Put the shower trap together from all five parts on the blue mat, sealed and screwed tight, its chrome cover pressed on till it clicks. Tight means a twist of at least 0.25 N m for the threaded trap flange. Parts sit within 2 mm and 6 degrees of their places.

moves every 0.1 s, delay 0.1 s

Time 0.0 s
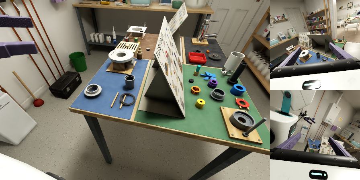C544 R563518261415507553549473583128e616585205 L439526328583517553551512415128e379581257

hold
R500498500 L500498500
R500492500e500492500 L500492500e500492500
R500484500e500484500 L500483500e500483500
R500477500e501477500 L500477500e499478501
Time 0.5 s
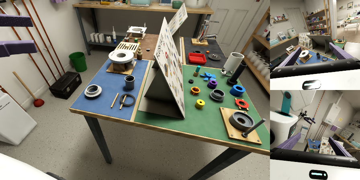C544 R563517261415507553549473583128e616586205 L439526328583517553551512415128e379582257

R500474500e503475500 L500475500e498476502
R500476500e502476500 L500476500e499477502
R500478500e500479500 L500478500e500479501
R500479500e499480500 L500479500e500479500
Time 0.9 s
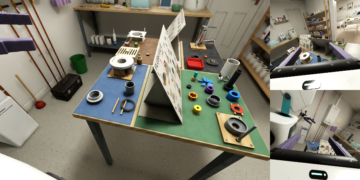C544 R562516261415507553549473583128e617584205 L439524328583517553551512415128e379580258

R500480500e499480500 L500480500e500479499
R500480500e499480500 L500480500e500480499
R500483500e497483500 L500483500e502482498
R500489500e495489500 L500489500e503488497
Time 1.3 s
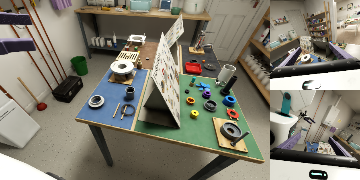C544 R562516261415507553549473583128e617585205 L439525328583517553551512415128e379581257

hold
hold
hold
hold
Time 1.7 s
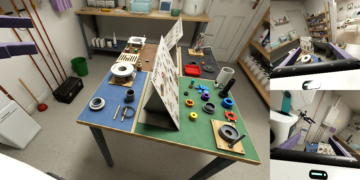C544 R562518261415507553549473583128e616585205 L439526328583517553551512415128e379581257

hold
L500500500
L502501501499501500500
L504502501498501499500
L506502502497501499500e503502507
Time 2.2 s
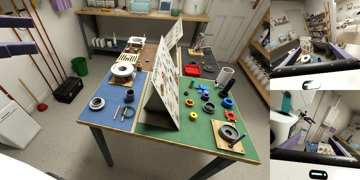C544 R562518261415507553549473583128e616585205 L440526328584517552551511414128e379581257

L509503503497502499500e504503511
L511504504496503498500e503501510
L513504504494504498500e503501512
L515504503494504498500e505501516
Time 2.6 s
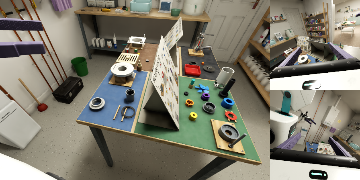C544 R562518261415507553549473583128e616585205 L445528330587518547547503412128e381582262

L518506504493504499500e506501517
L521507504492504499500e506500518
L522507503492505500500e506499519
L524507502491505500500e507498521
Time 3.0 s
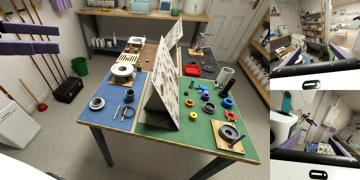C544 R562518261415507553549473583128e616585205 L453531331589521540542493409128e383582268

L526507503490505501500e507497522
L528508502490506502500e508495523
L528508501490505503500e509494524
L529509500490504504500e509493524
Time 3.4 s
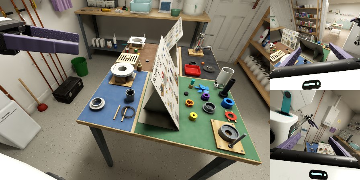C544 R562518261415507553549473583128e616585205 L466535332592529527534479408128e387580280

L529510499490504505500e508491524
L528511498490504507500e508488524
L526512498490503508500e508486523
L525512498491501509500e509485522
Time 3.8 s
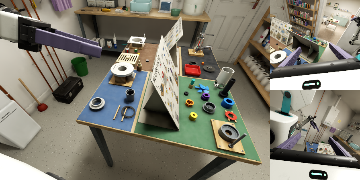C544 R562518261415507553549473583128e616585205 L477539332590540517531469410128e389576288

L523514498491500510500e508484521
L521515498491499511500e507482520
L518516499492497511500
L514517501493496512500
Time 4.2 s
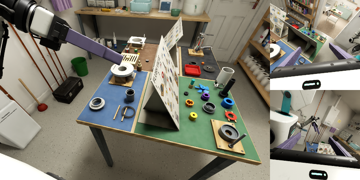C544 R562518261415507553549473583128e616585205 L488546331581558511539462416128e394566300

L511518502494495513500e505478515
L507517503494494513500e503476513
L503517505495492513500e501476510
L500517507496491513500e502477509
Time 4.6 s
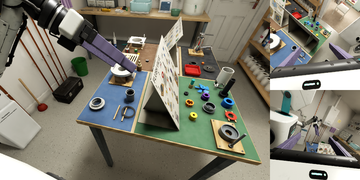C544 R562518261415507553549473583128e616585205 L491554332566574512554464424128e396556306

L496517508497490512500e500478506
L492516509497489512500e500478505
L490514510498488512500e501478505
L488512512499488511500e500479503
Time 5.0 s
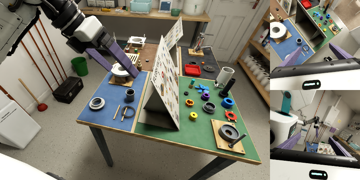C544 R562517261415507553549473583128e616585205 L489560336551585516570471435128e396548308

L486511512500488510500e499480501
L484510512500487510500e499481501
L483509511500487509500e498483500
Re500500500 L483507511501488508500e498485498
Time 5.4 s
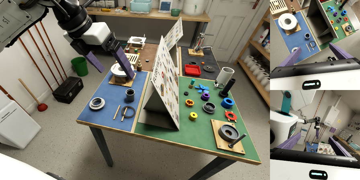C544 R562518261415507553549473583128e616585205 L481566342531592525586484452128e396538309

L482506511501489507500e497485497
L483505510501490506500e499486498
L484503509501490506500e497490498
L485503508501491505500e498491498
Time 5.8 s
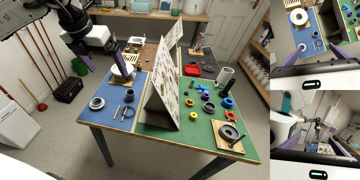C544 R562518260415507553549473583128e616585205 L474568346517594530594493466128e395532308

L486502507501493504500e499492498
L488501505501494503500e499493498
L491501504501495503500e498493498
L493501503501496502500
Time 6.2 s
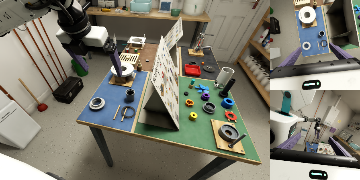C544 R562518261415507553549473583128e616585205 L469569348510594532597498475128e394530307

L496500503501497501500
L498500501
hold
hold
L507513501500500500460
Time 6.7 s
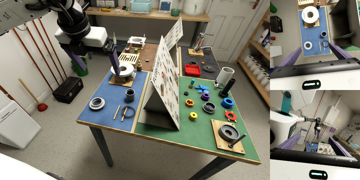C544 R562518261415507553549473583128e616585205 L467569349508594533598500478128e394529307

L515527501500500500460
L522538502500500501460
L525543502
L525547502500501500460
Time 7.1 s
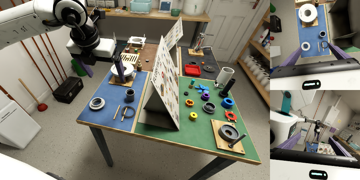C544 R562518261415507553549473583128e616585205 L473579350507594533598500479111e397532310

L523548502500501499460e515514510
L518550502500500499460
L512550501501500499474
L505546500
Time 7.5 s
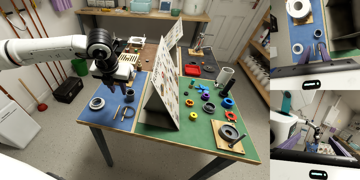C544 R562518261415507553549473583128e616585205 L483600351507594533598500478031e404539315

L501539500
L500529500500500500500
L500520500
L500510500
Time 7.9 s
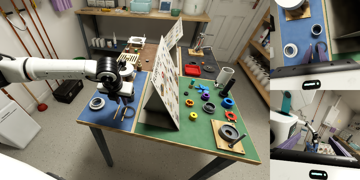C544 R562518260415507553549473583128e616585205 L484618351507594533598501478025e406547315

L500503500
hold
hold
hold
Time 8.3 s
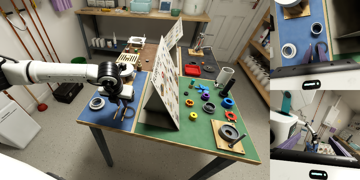C544 R562518260415507553549473583128e616585205 L484620351507594533598500478025e406547315

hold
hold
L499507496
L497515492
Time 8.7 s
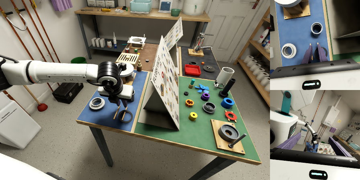C544 R562518261415507553549473583128e616585205 L484621350507594533598500478025e406548315

L497518493
L499515497
L500509499
hold
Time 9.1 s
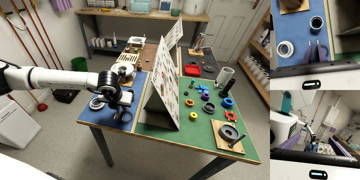C544 R562518260415507553549473583128e616585205 L483627348507594533598500478025e406550314

hold
hold
L496498491500501500500
L493497484500502500500e489495495
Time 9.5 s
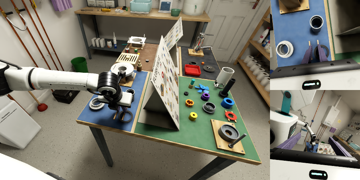C544 R562518260415507553549473583128e616585205 L483627348507594533598500478025e406550314

L494499487
L498501494
L499502498
hold
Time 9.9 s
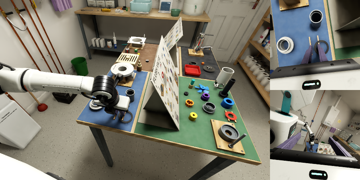C544 R562518261415507553549473583128e616585205 L481627343508594533597500476025e403549312

hold
hold
L500500500500500500475
hold
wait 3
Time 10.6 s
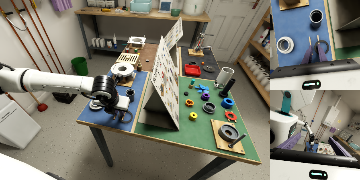C544 R562518261415507553549473583128e616585205 L481627343508594533597500476014e403549312

hold
hold
hold
L500486500
L500470500
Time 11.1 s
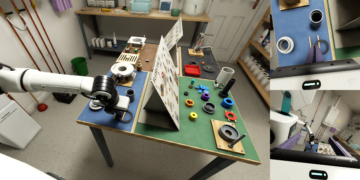C544 R562518261415507553549473583128e616585205 L481627343508594533597500476007e403549312

L500458500
L500452501
L497450507e496478500
L493452514
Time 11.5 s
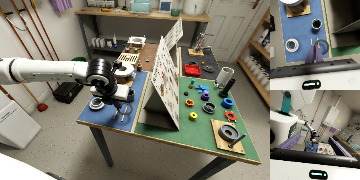C544 R562518261415507553549473583128e616585205 L481610343508594533597500476007e401543312

L488461525
L483472535
L479484543
L478491545
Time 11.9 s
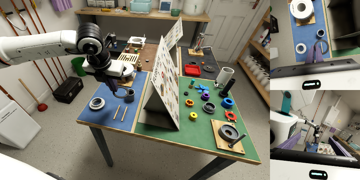C544 R562518260415507553549473583128e616585205 L476593353508594533597500476007e399536311

L481496540
L484497532
L491499519
hold
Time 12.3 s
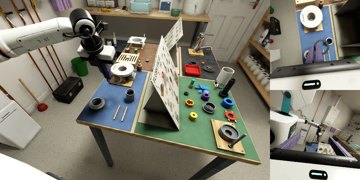C544 R562518260415507553549473583128e616585205 L467590371508594533597500476007e398536310

hold
hold
B501500500
B509500502
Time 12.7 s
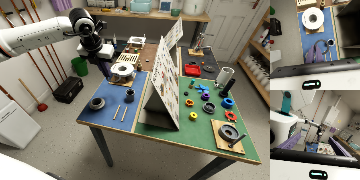C544 R562518261415507553549473583128e616585205 L467590372508594533597500476007e398536311

B523500504
B539500506
B549500508
B553501509
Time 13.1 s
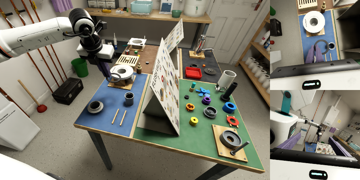C543 R562517260416507553550473583128e616585206 L467590372508594534597500476007e398536311

B549501509
B540500507
B526500504
hold
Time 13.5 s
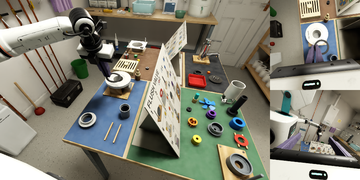C544 R562518260415507553549474583128e616585206 L467590372508594533597500476007e398536311

hold
L499499500 B500500500
L500504511500500499500
L501510524500500498500
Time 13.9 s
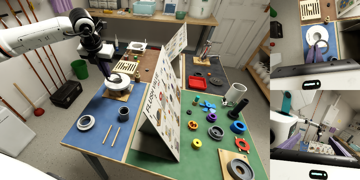C543 R562517260415507553549473583128e616585206 L467590373508594534597500476007e398536311

L500513531501499496500
L499516533502499496500
L501521528502500496500
L501523519502500497500
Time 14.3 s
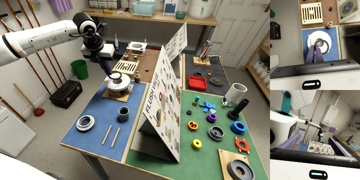C544 R562518261415507553549473583128e616585206 L467595384512594533597496477007e402539313

L500520508502499497500
L500515502
L500507500
hold
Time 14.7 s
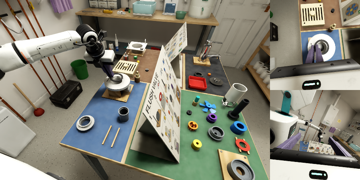C544 R562518260415507553549473583128e616585205 L467605389515592535597492478007e402543313

hold
L500500500
hold
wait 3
L501504498500500499500
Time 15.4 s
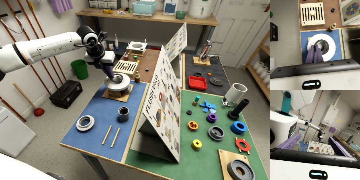C544 R562518261415507553549473583128e616585205 L467605389515592536597492478007e402543313

L501508498499500498500
L500509499
L500507499500500499500
L501504499
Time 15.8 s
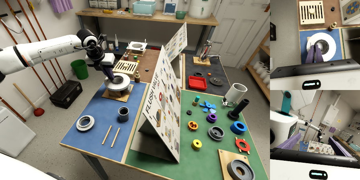C544 R562518260415507553549473583128e616585205 L467608388517592535597490478007e402544313

L500501500
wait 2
L500500500500500500540
L500500500500500500540
L500500500500500500540
L500500500500500500540
L500500500500500500540
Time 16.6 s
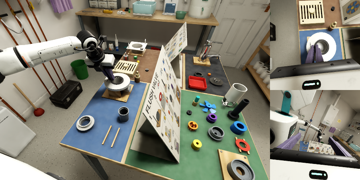C544 R562518261415507553549473583128e616585205 L467608388517592535597490478015e402544313

L499501500500500500540
L498502501500500500528
hold
hold
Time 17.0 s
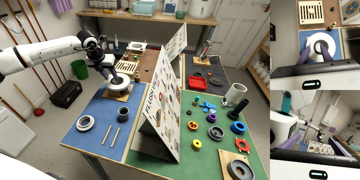C544 R562518261415507553549473583128e616585205 L468608388518592535597490478050e402544313

hold
L497501500
L496489498
L495476493
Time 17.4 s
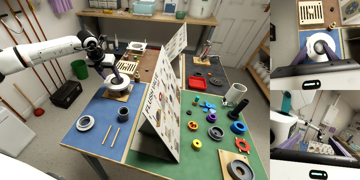C544 R562518261415507553549473583128e616585205 L468607388517592535597490478074e402544313

L491474478498497500500
L485482464495493501500
L481492459492489502500
L481498458490486502500e485492489
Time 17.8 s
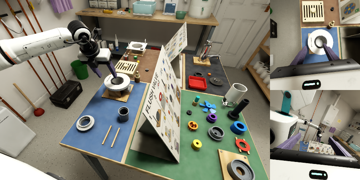C544 R562518261415507553549473583128e616585205 L463598379515593533598490483074e396541309

L482501457489484501500
L482502457488484501500
L481503457488484502500
L481503457488484502500
